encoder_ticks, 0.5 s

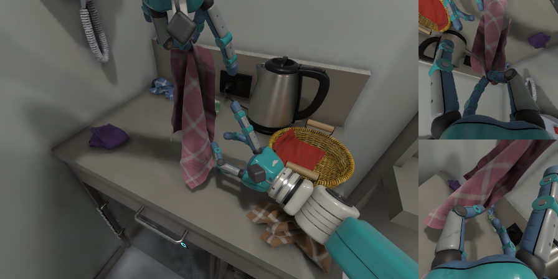R joints 12 -5 -21 60 122 -41 -36, 459 57 260, 50 86 11, 86 -51 0, 24, tips 0 -19 123, 96 0 108, 0 19 123, -91 0 113. L joints 69 36 -63 121 46 -105 61, 449 113 451, 54 9 -84, -77 46 -44, 0, tips 0 7 120, 76 0 122, 0 -6 119, -75 0 121. Torso joints 561. Base. Head 13 41. Camera 158 18 532, 73 16 -66, 22 -98 0
2187,1988,1808,2732,3434,1578,1638,24,0,-19,123,96,0,108,0,19,123,-91,0,113,2829,2456,1330,3419,2575,848,2745,0,0,7,120,76,0,122,0,-6,119,-75,0,121,561,0,0,2048,2190,2518

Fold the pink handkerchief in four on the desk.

2217,1958,1819,2688,3433,1583,1619,24,0,-20,123,97,0,109,0,19,123,-96,0,109,2830,2456,1330,3419,2575,848,2745,0,0,-3,114,76,0,122,0,10,109,-75,0,121,561,0,0,2048,2192,2519
